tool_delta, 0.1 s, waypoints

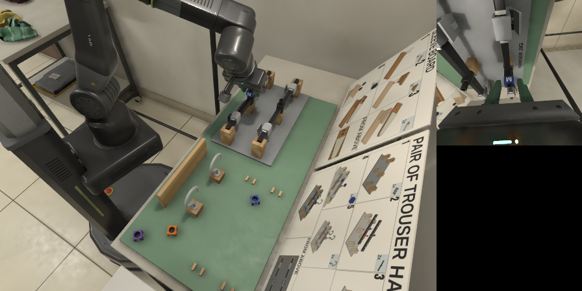R 76 519 627, 25 87 43, -86 -1 51, 35. Base. Camera 630, -4 78 62, 100 5 0

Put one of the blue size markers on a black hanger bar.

R500500500499500499501 B500500500
